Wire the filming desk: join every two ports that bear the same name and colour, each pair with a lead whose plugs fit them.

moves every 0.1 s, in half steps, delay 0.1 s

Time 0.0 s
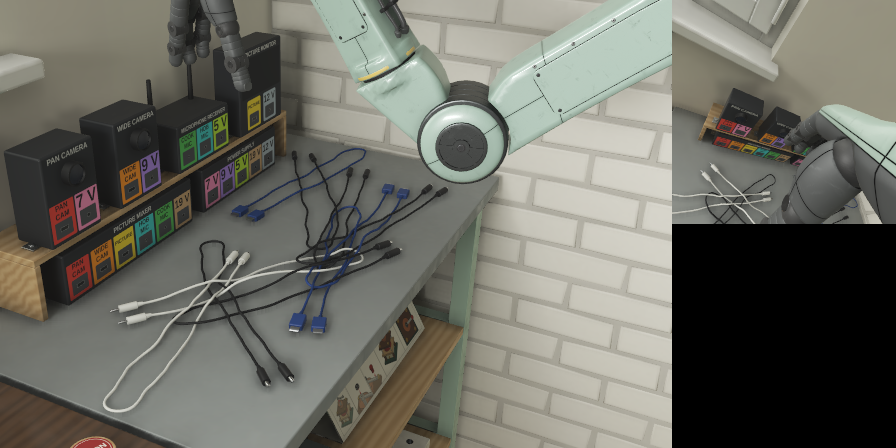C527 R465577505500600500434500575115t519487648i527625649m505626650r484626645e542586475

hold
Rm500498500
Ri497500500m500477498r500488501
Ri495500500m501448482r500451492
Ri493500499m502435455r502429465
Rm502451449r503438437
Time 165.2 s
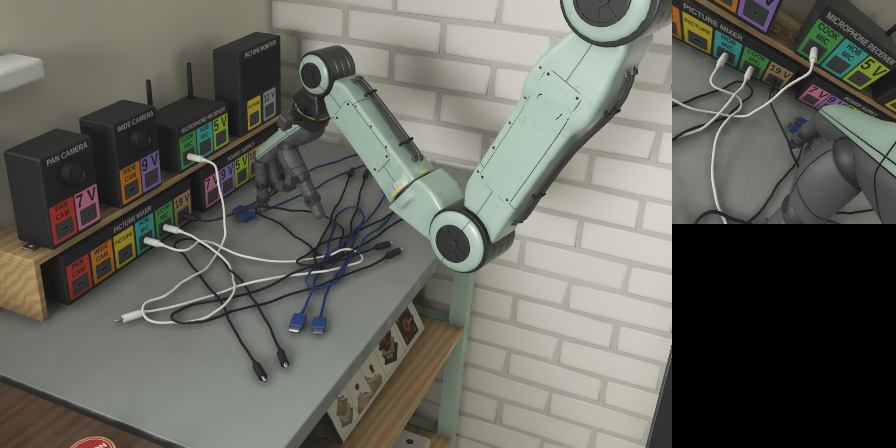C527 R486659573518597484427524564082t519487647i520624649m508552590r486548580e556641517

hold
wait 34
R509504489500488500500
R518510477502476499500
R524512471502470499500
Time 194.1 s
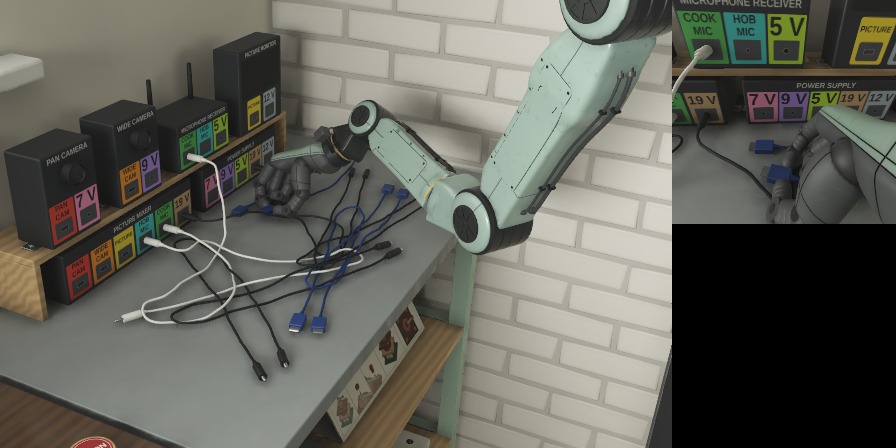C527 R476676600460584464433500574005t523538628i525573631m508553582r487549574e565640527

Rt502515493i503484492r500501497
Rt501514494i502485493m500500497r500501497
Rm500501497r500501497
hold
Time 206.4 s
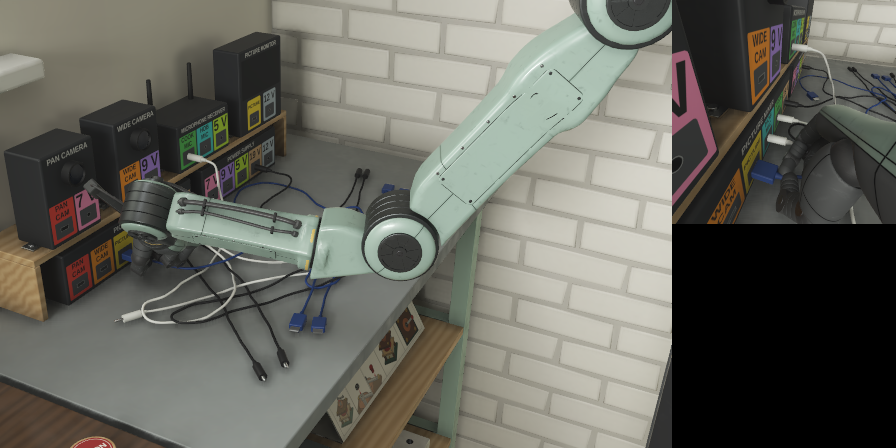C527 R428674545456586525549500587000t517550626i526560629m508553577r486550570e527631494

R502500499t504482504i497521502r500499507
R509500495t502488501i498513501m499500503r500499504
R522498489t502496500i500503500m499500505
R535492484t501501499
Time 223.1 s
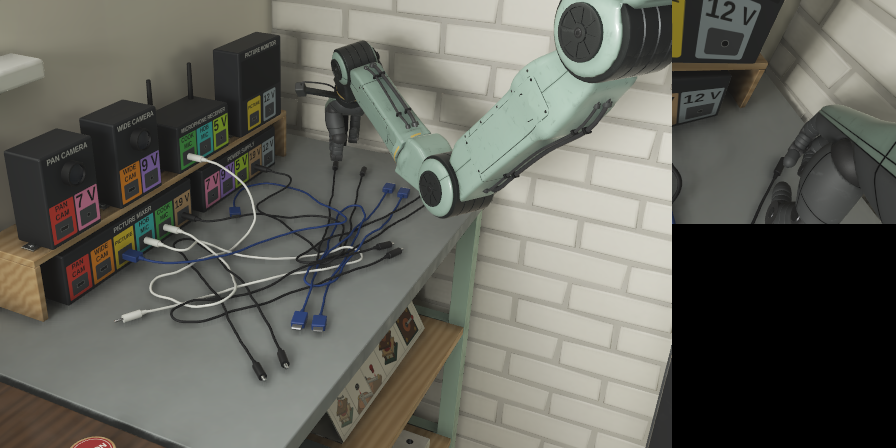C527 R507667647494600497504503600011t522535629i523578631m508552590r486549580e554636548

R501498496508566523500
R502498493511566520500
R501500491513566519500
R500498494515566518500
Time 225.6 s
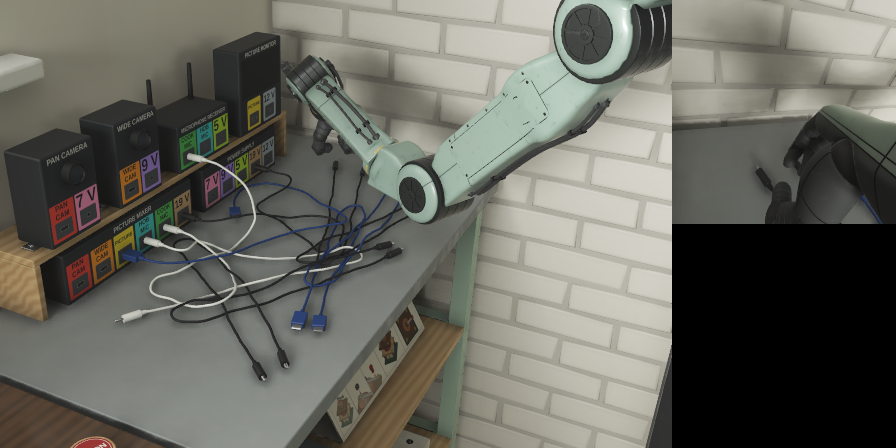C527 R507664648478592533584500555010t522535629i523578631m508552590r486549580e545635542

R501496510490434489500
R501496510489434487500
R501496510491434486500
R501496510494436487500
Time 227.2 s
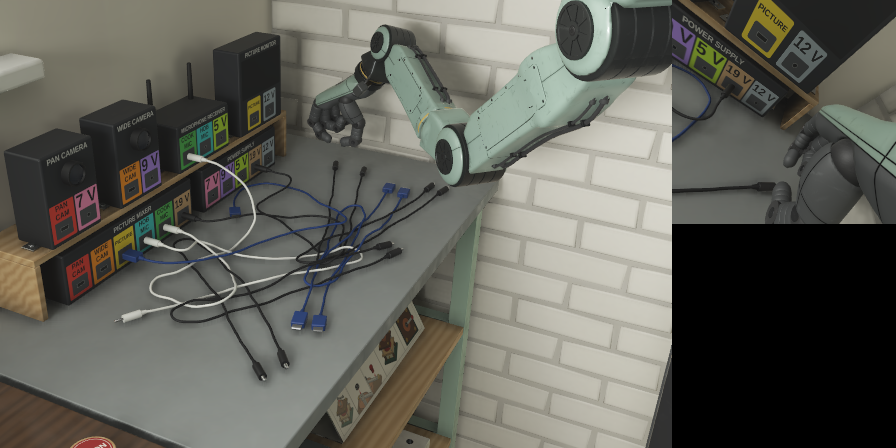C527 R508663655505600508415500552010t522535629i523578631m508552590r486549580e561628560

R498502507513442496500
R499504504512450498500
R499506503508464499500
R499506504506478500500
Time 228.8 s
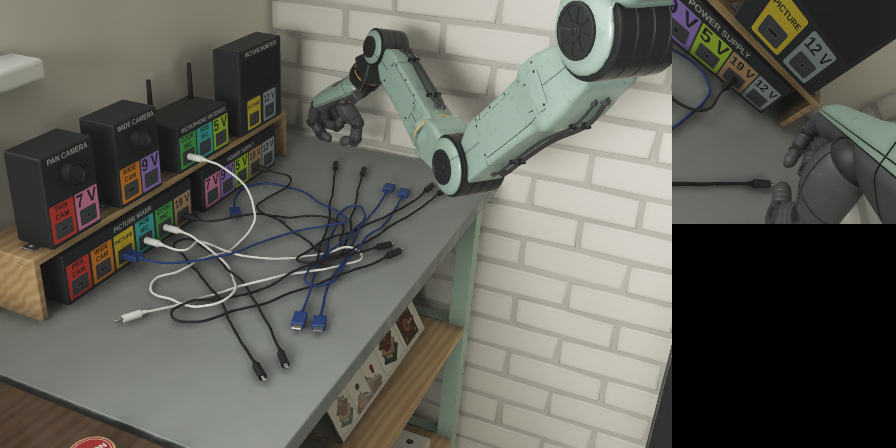C527 R508662655513598515422500562010t522535629i523578631m508552590r486549580e559631556

R501500491496566506500
R501500491491566511500
R502502493493566517500
R502502493494564521500
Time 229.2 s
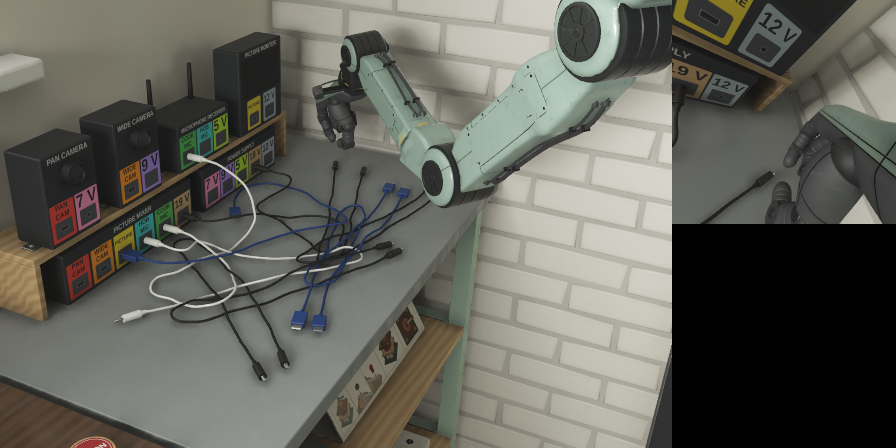C527 R508663653511599505463500593010t522535629i523578631m508552590r486549580e555633552

R501502491495562523500
R501502491497564524500
R501502491502564525500
R499502490506562523500
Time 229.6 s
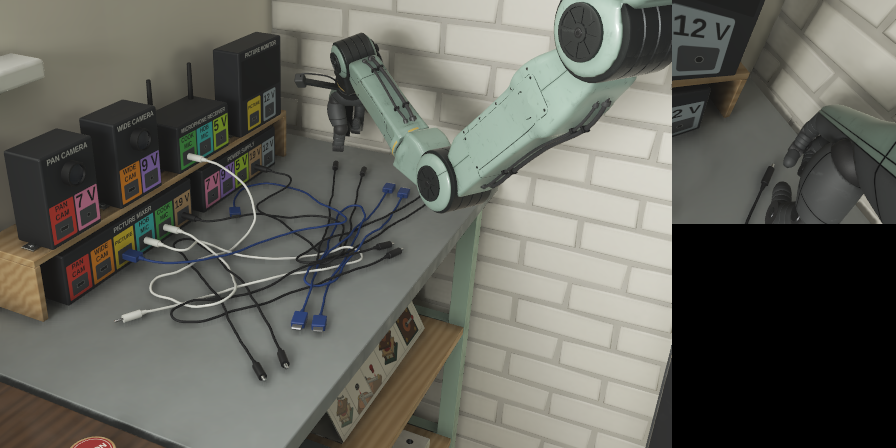C527 R508663651494600501511500599010t522535629i523578631m508552590r486549580e553634549

R499502490508562523500
R501504489509564520500
R499504490513564519500
R499506490515564518500
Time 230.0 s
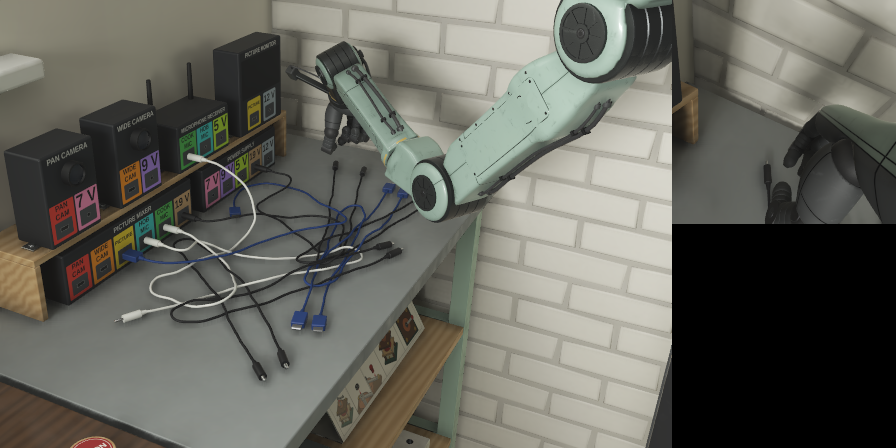C527 R508664649480597514556500583010t522535629i523578631m508552590r486549580e550636545

R499506490516564518500
R497504491520564515500
R497504492520562510500
R497506492520560508500
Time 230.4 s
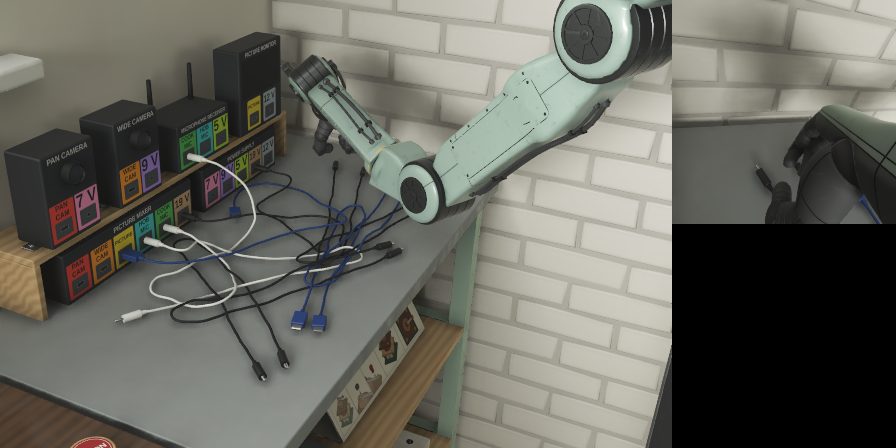C527 R507664648480591538588500547010t522535629i523577631m508552590r486549580e545635543

R496508493516554505500
R496506495511548503500
R497506497506536500500
R499508498502522499500
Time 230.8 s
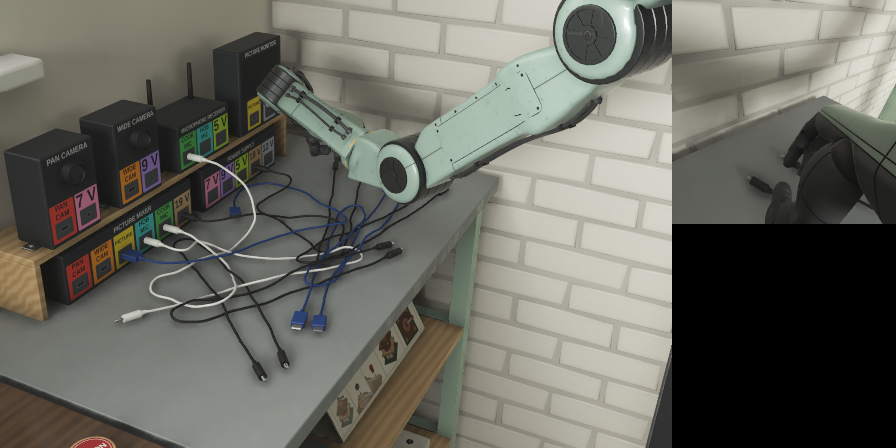C527 R507666647495585553600500509010t522535629i523577631m508552590r486549580e537628545

R501506497498510501500
R499502498
hold
R500500500500500500500
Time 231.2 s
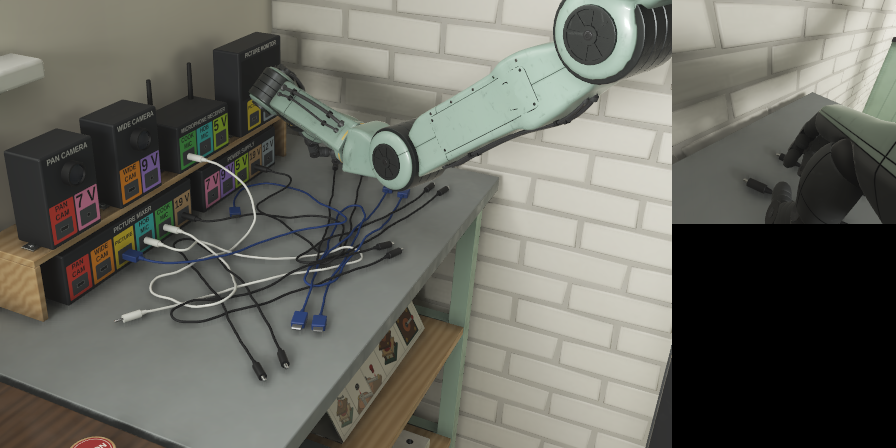C527 R507667647499585553600500502010t522535629i523577631m508552590r486549580e534624548

hold
hold
R501506508
R500514519
R500526532500498500500
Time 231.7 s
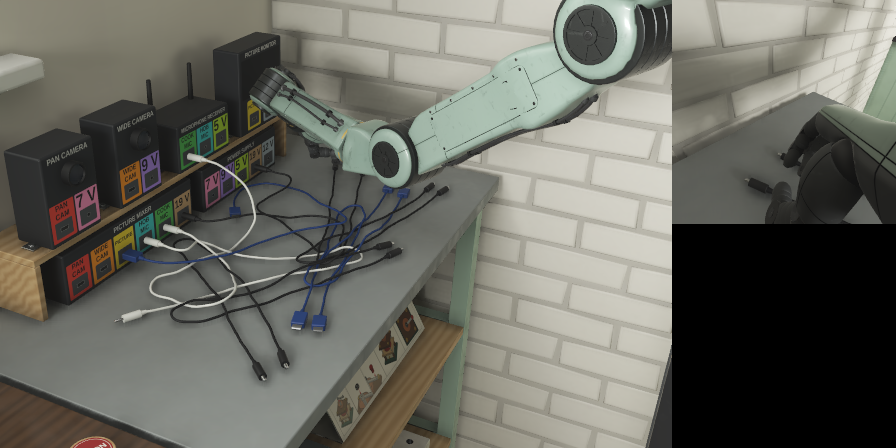C527 R507668648499585553600500502010t522535629i523577631m508552590r486549580e534623548

R500532538
R501538529
R499536517
R499530504
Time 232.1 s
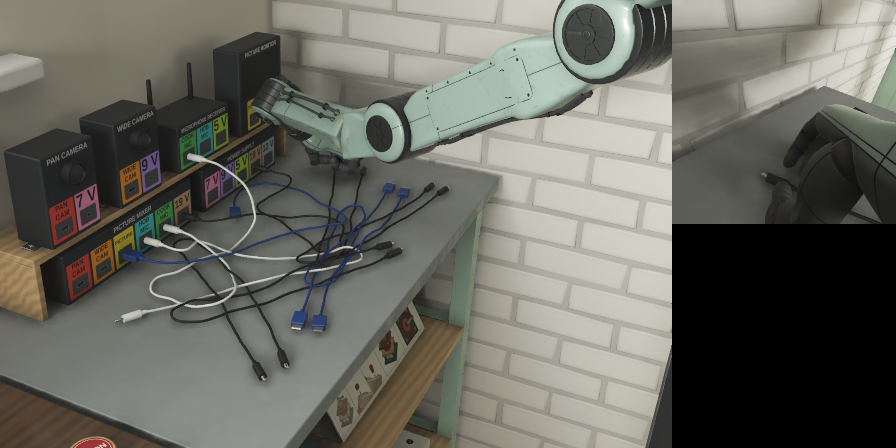C527 R508676655499585553600500503010t522535629i523577631m508552590r486549580e532615554

R498518501
R500510500
Rt500500501
Rr501500499
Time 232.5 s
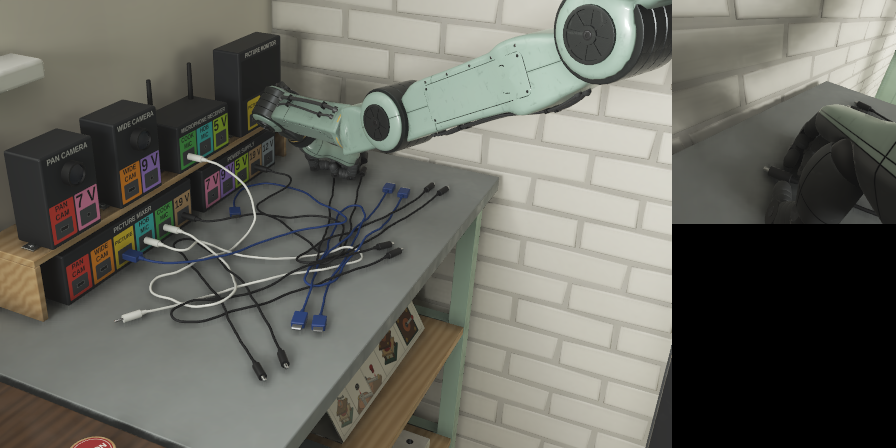C527 R507678655498585553600500503010t522536628i523577630m508552590r486549580e530611556

hold
Ri500499500
Rt500503500i501495500
Rt500504500
Ri501495500
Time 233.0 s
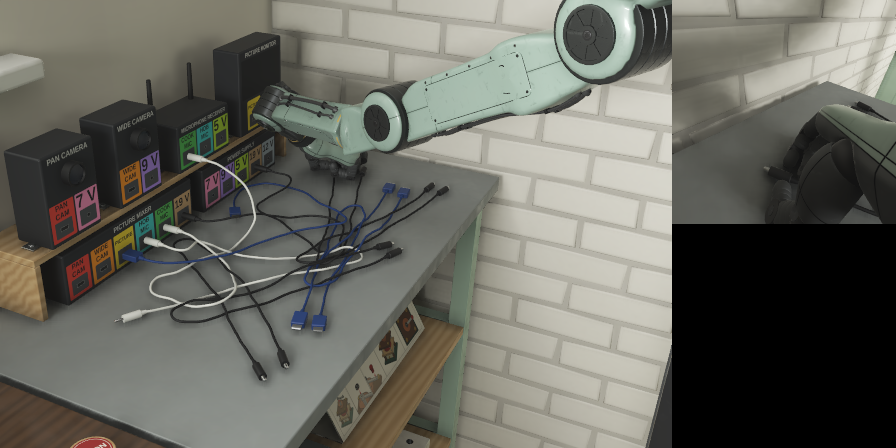C527 R507678655498585553600500503007t523537628i524575631m508552590r487549579e530612556

Ri500495500
Ri500495500
Rt499501501i500495500
Rt499503500i501495500
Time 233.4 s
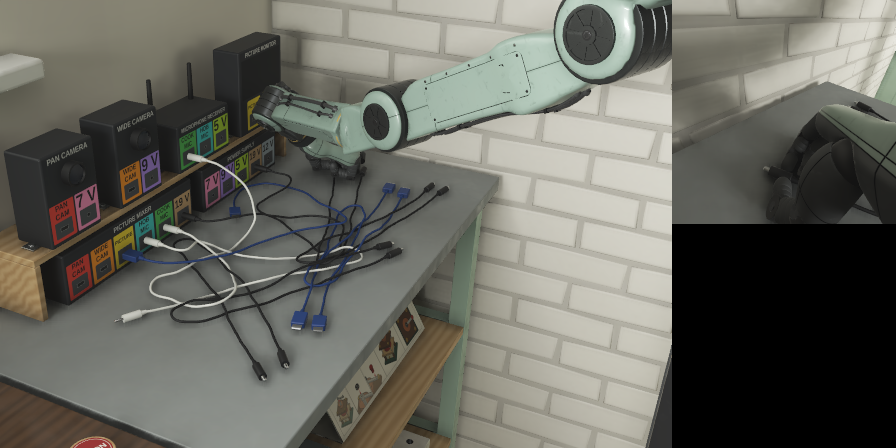C527 R507678655499585552600500503001t523540628i524569631m508552590r487548579e530611557

Rt499499500i500499500
Rt499501499i500498498m500500498r500500499
Rt500503498i501497497m500500496r500500496
R500502500i501497498
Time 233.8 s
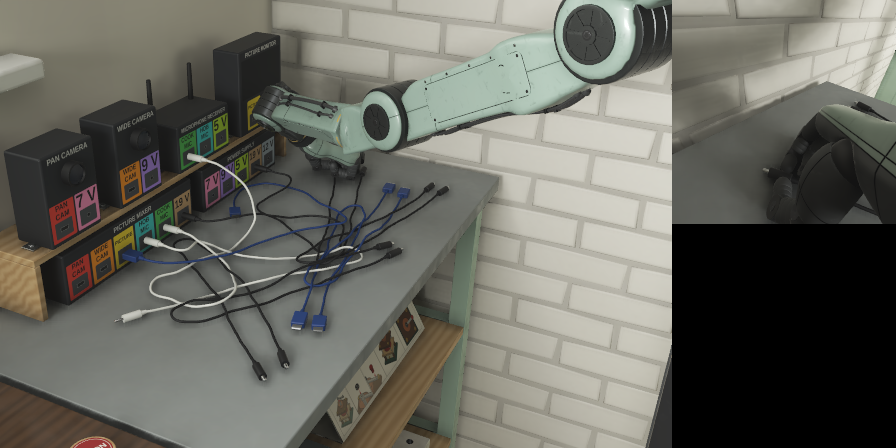C527 R507678655499585553600500503001t523540628i525567630m508552589r487549579e530611557

R500494500t500504499i501496499m500500496
R500484500m500500496r500500497
R499476498t500502500i500498500r500500497
R499484498m500500496r500500497
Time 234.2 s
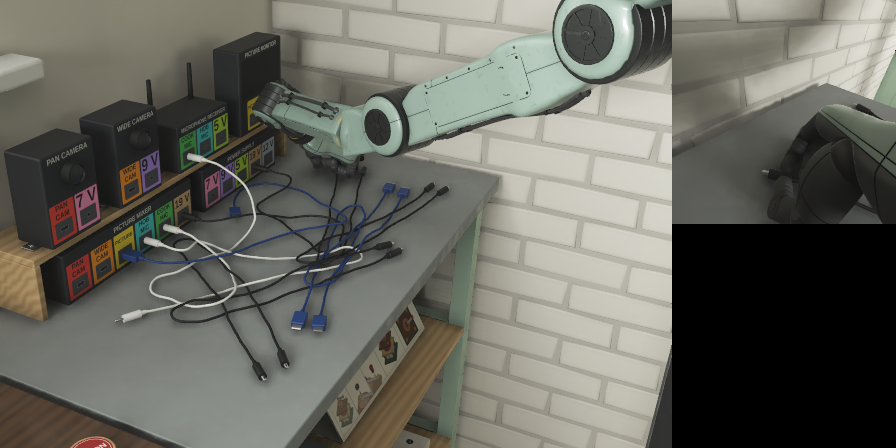C527 R507676656499585553600500503000t523541628i525567630m508552583r487549574e531613556

Ri500499499r499501498
R500500500m500500499
Rr500501500
R500498500i500498499m500500501
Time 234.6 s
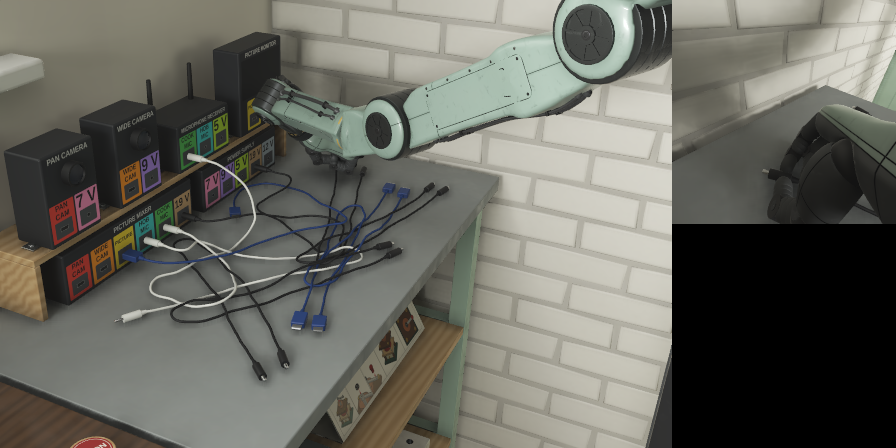C527 R507675655499585553600500503000t522541628i525567631m508552581r486549572e531614555

R497486499500496500500t501504498i501496498m500501499r500501499
R494474496500490500500m500501497r500501497
R491474492500480500500t501505498i501495498
R489480491500472500500t501505499m500500497r500501497
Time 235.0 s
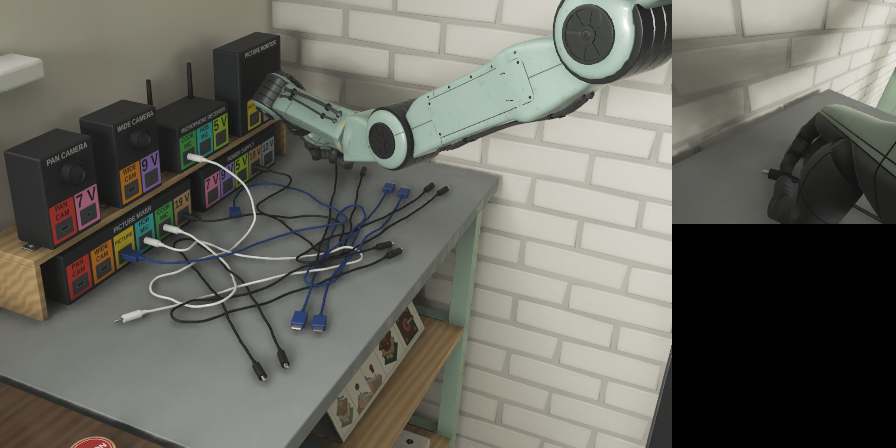C527 R506671655496585552600500509000t523541628i525567630m508553579r486551570e533617553

R488486489500466500500t501507498i500494497m500501498
R485490488500462500500m500501498
R483496487502460499500i501494497
R481498487502460499500t501505498i501495498r500500499
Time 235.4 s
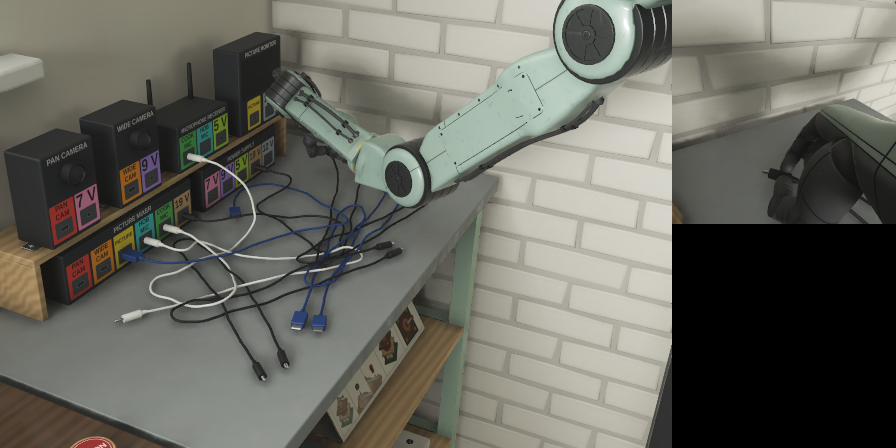C527 R503668652482585549594500535000t523542628i525567631m508554577r486551568e539630545

R479500488501460502500t501506498i501494497
R478502491501460502500t501504498i501495497
R476506491500460500500t501505498
R474506492500460500500t501506497i501494496
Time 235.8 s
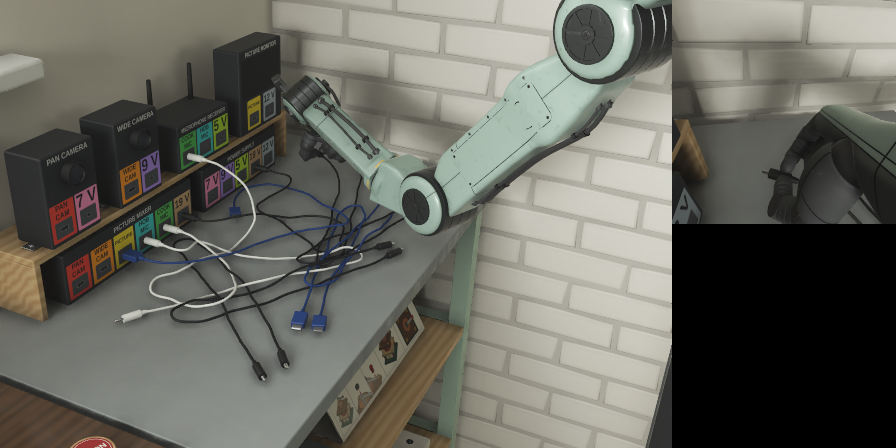C527 R497668649468585541579500562000t523542628i525567631m508554576r486551567e546638539

R472508492500460500500t501508497i501493496
R470510493501460502500t502509496i502492496
R467512496501464502500t502510496i502491495
R465514501500470500500t502510495i502490494
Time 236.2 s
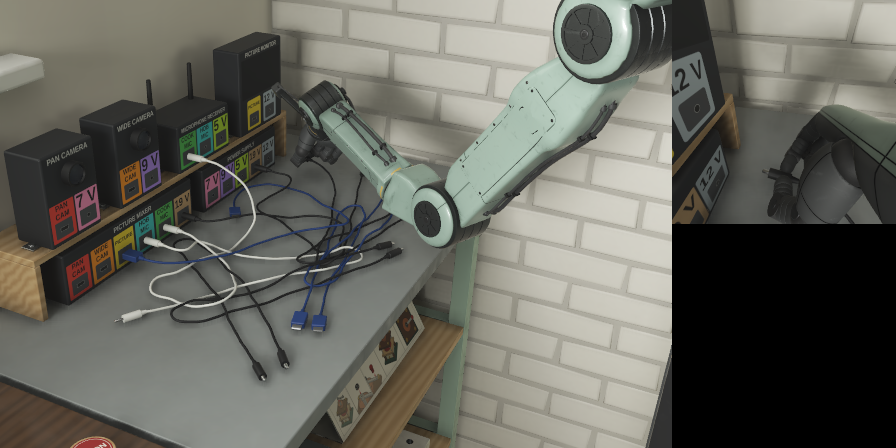C527 R490670647457585530557500582000t523542628i525567631m508554576r486551567e551642536

R466514507498482501500
R471512508t502511495i502489494
R483508506t501511495
R494504502t501507497i501492496m500500499
